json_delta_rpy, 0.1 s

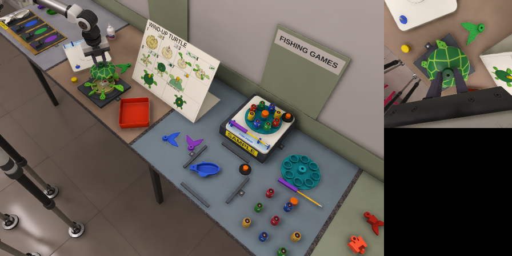R 659 -9 133, 0 1 -100, 94 -33 0, 27. Base. Camera 263 -1035 1036, 41 42 -81, 73 -68 1

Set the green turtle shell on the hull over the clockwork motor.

{"arm": {"position": {"x": -3.9, "y": -2.3, "z": -7.8}, "grip": 0.19}}
